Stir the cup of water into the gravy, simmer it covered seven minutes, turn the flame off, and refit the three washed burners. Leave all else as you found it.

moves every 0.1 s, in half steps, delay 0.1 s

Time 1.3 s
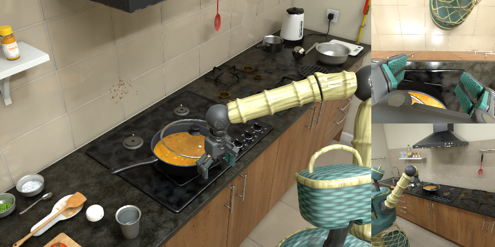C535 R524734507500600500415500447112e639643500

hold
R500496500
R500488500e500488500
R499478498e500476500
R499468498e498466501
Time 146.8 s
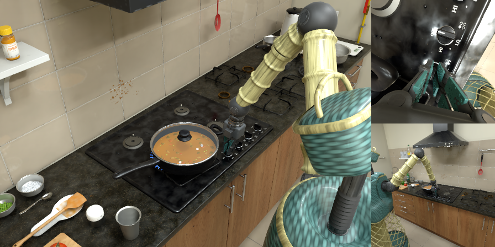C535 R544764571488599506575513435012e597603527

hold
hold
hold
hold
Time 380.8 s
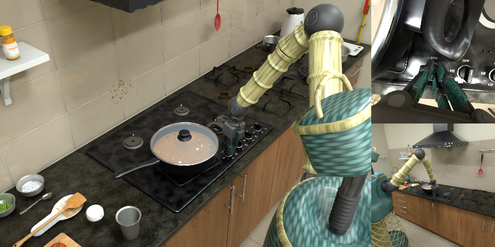C535 R543763571488599507580505560011e603605528

hold
hold
hold
hold
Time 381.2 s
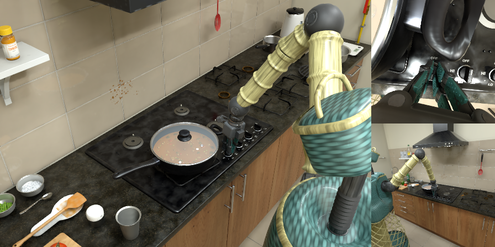C535 R543763571488599507580505560011e603605528

hold
hold
hold
hold
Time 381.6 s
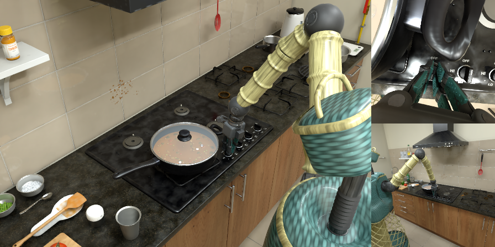C535 R543763571488599507580505560011e603605528

hold
hold
hold
hold
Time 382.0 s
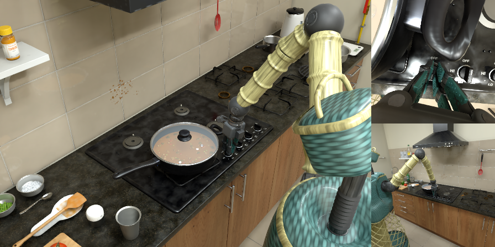C535 R543763571488599507580505560011e603605528

hold
hold
hold
hold
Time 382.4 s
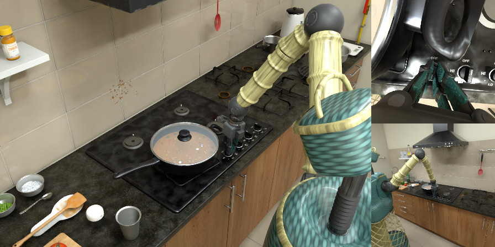C535 R543763571488599507580505560011e603605528

hold
hold
hold
hold
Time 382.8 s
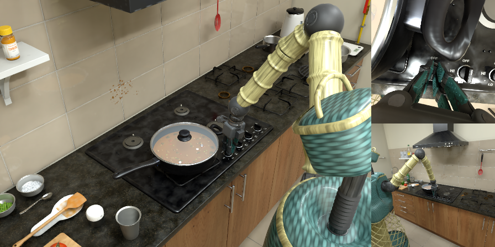C535 R543763571488599507580505560011e603605528

hold
hold
hold
hold
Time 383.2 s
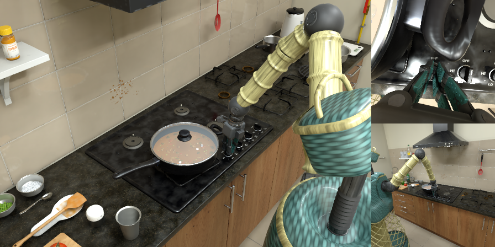C535 R543763571488599507580505560011e603605528

hold
hold
hold
hold
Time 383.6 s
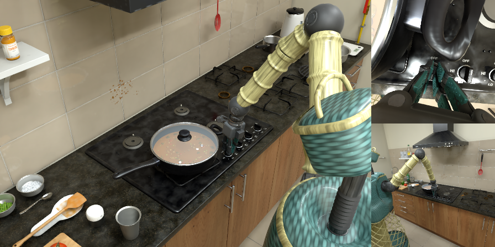C535 R543763571488599507580505560011e603605528

hold
hold
hold
hold
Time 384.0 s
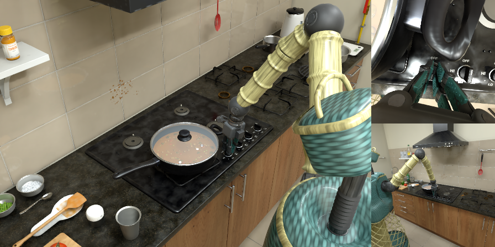C535 R543763571488599507580505560011e603605528

hold
hold
hold
hold
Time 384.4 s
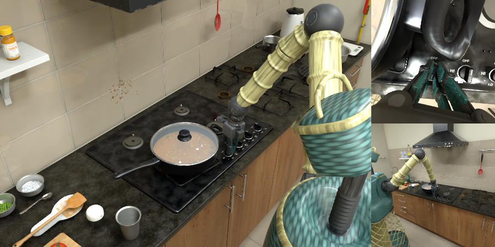C535 R543763571488599507580505560011e603605528

hold
hold
hold
hold
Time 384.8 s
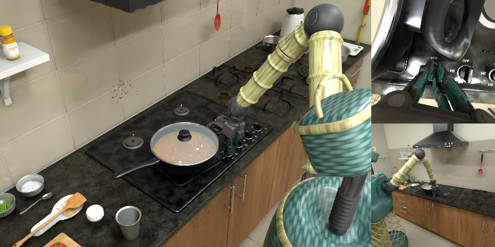C535 R543763571488599507580505560011e603605528

hold
hold
hold
hold
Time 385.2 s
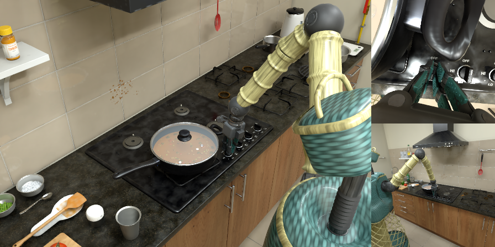C535 R543763571488599507580505560011e603605528

hold
hold
hold
hold
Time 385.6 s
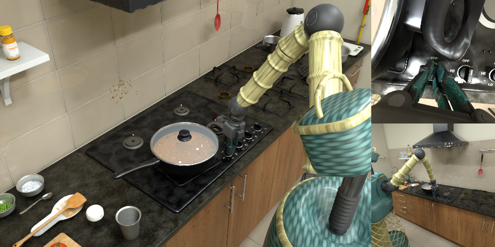C535 R543763571488599507580505560011e603605528

hold
hold
hold
hold
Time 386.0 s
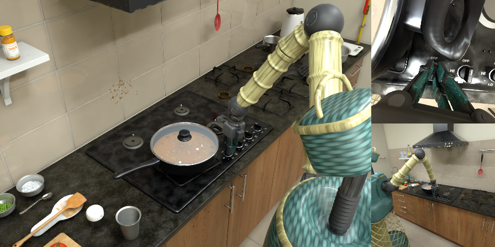C535 R543763571488599507580505560011e603605528

hold
hold
hold
hold
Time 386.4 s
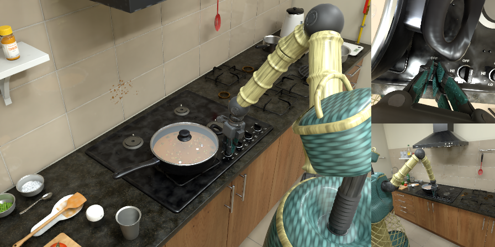C535 R543763571488599507580505560011e603605528

hold
hold
hold
hold
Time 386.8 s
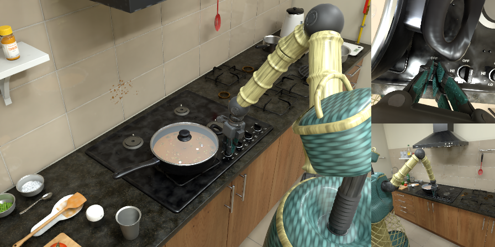C535 R543763571488599507580505560011e603605528

hold
hold
hold
hold
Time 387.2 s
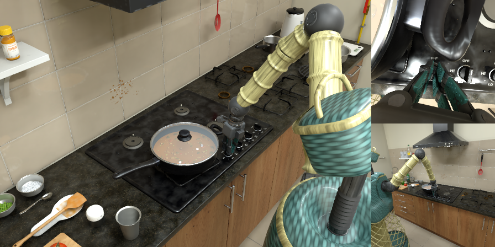C535 R543763571488599507580505560011e603605528

hold
hold
hold
hold
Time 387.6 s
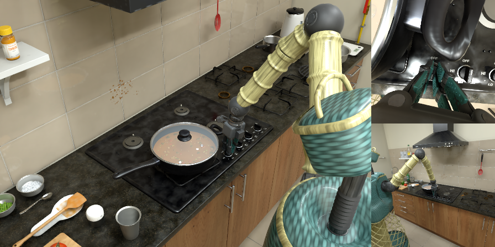C535 R543763571488599507580505560011e603605528

hold
hold
hold
hold
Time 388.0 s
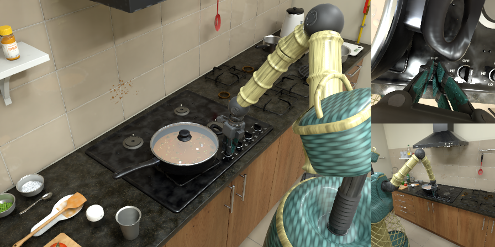C535 R543763571488599507580505560011e603605528

hold
hold
hold
hold
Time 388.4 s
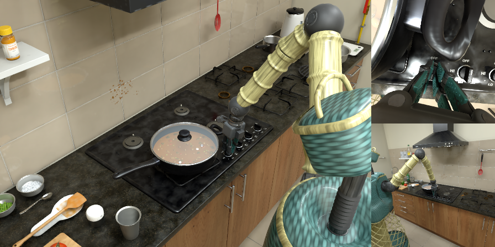C535 R543763571488599507580505560011e603605528

hold
hold
hold
hold
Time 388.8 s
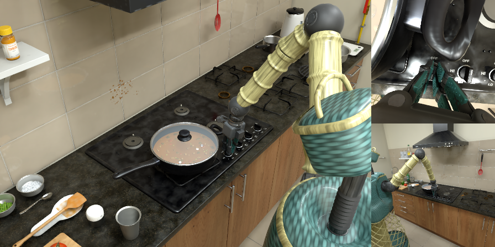C535 R543763571488599507580505560011e603605528

hold
hold
hold
hold
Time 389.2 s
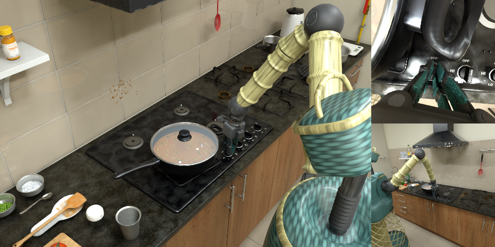C535 R543763571488599507580505560011e603605528

hold
hold
hold
hold
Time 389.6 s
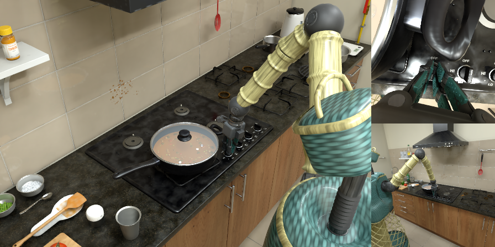C535 R543763571488599507580505560011e603605528

hold
hold
hold
hold
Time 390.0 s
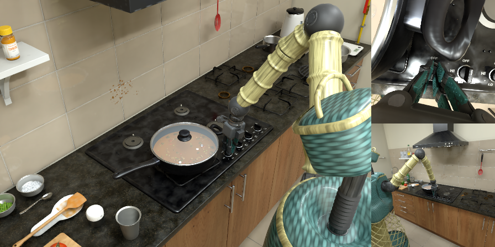C535 R543763571488599507580505560011e603605528

hold
hold
hold
hold
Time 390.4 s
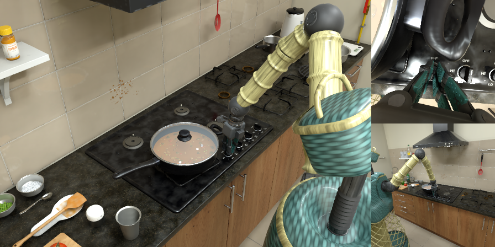C535 R543763571488599507580505560011e603605528

hold
hold
hold
hold
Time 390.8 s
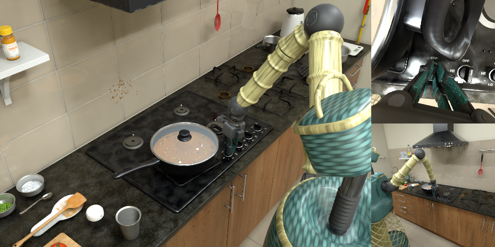C535 R543763571488599507580505560011e603605528

hold
hold
hold
hold
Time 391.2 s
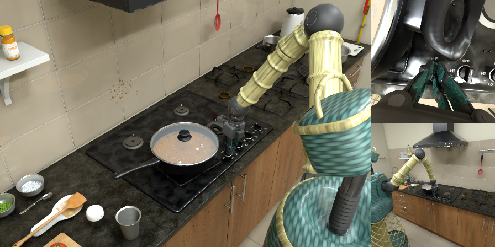C535 R543763571488599507580505560011e603605528

hold
hold
hold
hold
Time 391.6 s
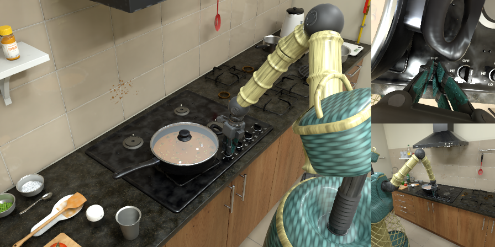C535 R543763571488599507580505560011e603605528

hold
hold
hold
hold
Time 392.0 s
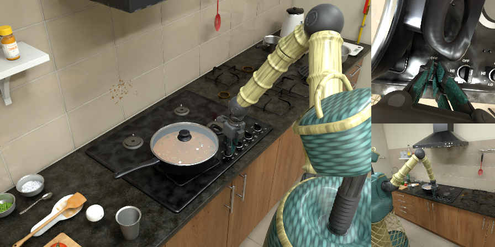C535 R543763571488599507580505560011e603605528

hold
hold
hold
hold
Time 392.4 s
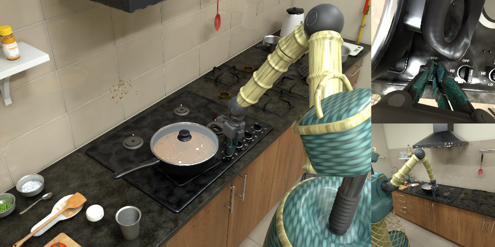C535 R543763571488599507580505560011e603605528

hold
hold
hold
hold
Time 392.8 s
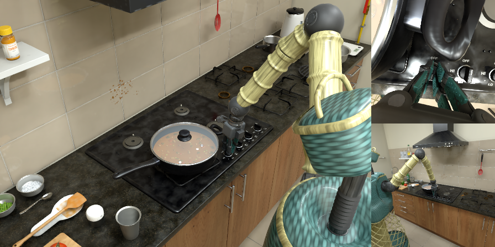C535 R543763571488599507580505560011e603605528

hold
hold
hold
hold
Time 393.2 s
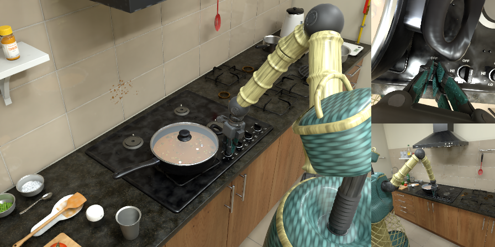C535 R543763571488599507580505560011e603605528

hold
hold
hold
hold
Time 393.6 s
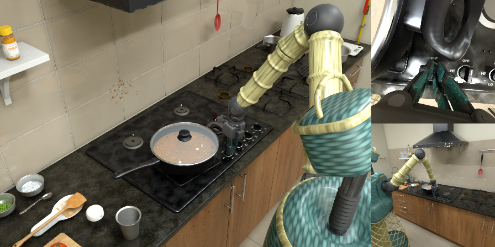C535 R543763571488599507580505560011e603605528

hold
hold
hold
hold
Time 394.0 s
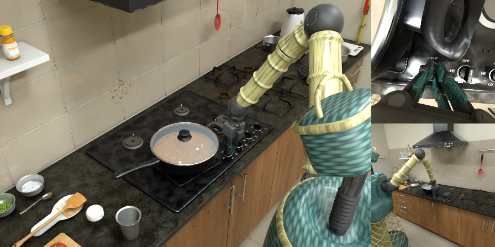C535 R543763571488599507580505560011e603605528

hold
hold
hold
hold
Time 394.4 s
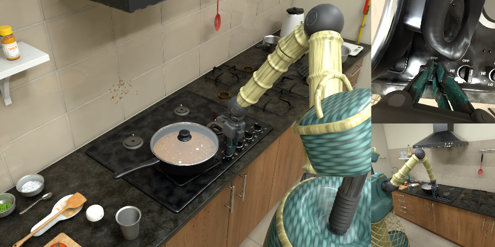C535 R543763571488599507580505560011e603605528

hold
hold
hold
hold
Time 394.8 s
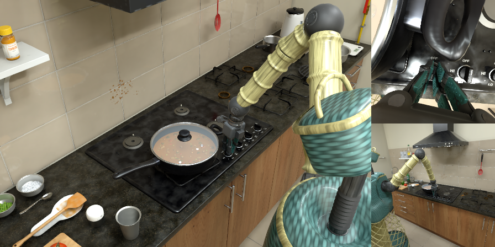C535 R543763571488599507580505560011e603605528

hold
hold
hold
hold
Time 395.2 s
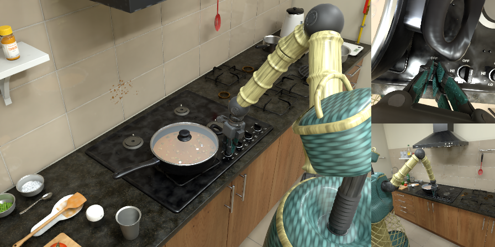C535 R543763571488599507580505560011e603605528

hold
hold
hold
hold
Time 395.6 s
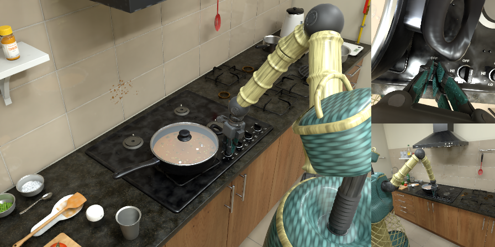C535 R543763571488599507580505560011e603605528

hold
hold
hold
hold
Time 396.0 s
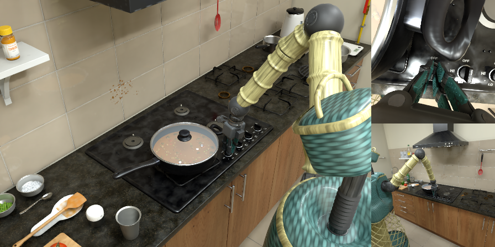C535 R543763571488599507580505560011e603605528

hold
hold
hold
hold
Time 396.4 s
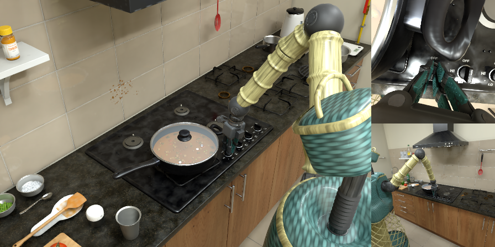C535 R543763571488599507580505560011e603605528

hold
hold
hold
hold
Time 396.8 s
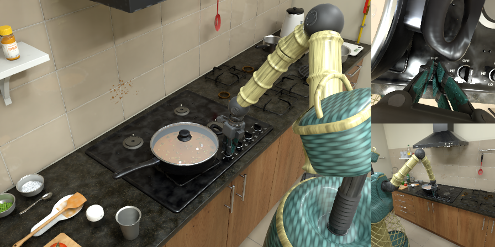C535 R543763571488599507580505560011e603605528

hold
hold
hold
hold
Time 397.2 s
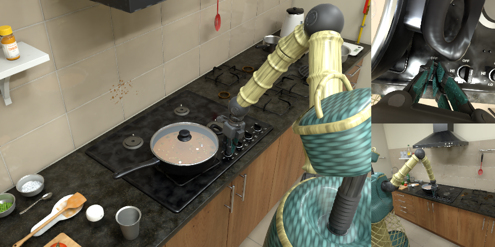C535 R543763571488599507580505560011e603605528

hold
hold
hold
hold
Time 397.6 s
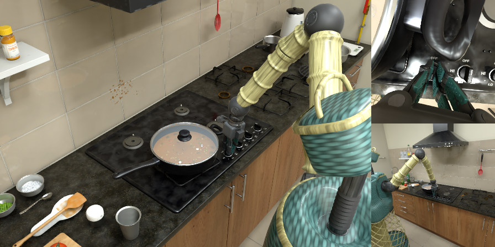C535 R543763571488599507580505560011e603605528

hold
hold
hold
hold
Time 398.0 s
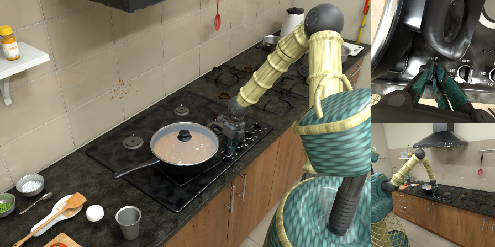C535 R543763571488599507580505560011e603605528

hold
hold
hold
hold
